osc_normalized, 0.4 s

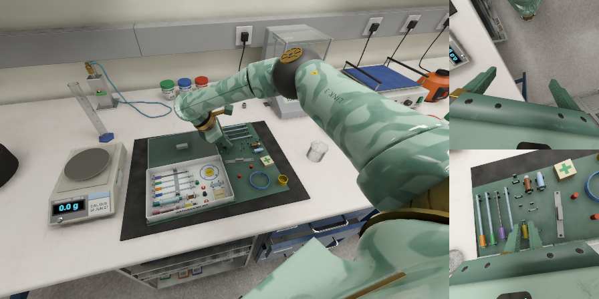R 544 -309 34, -16 -52 -84, -96 30 0, 17. L 342 382 237, 0 -1 -100, -57 82 0, 110. Base. Camera 149 -43 508, 57 -37 -73, -54 -84 0

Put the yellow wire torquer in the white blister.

[-0.001, -0.005, 0.001, 0.000, 0.000, 0.000, 0.88, 0.000, 0.000, 0.000, 0.000, 0.000, 0.000, -1.00, 0.000, 0.000, 0.000]
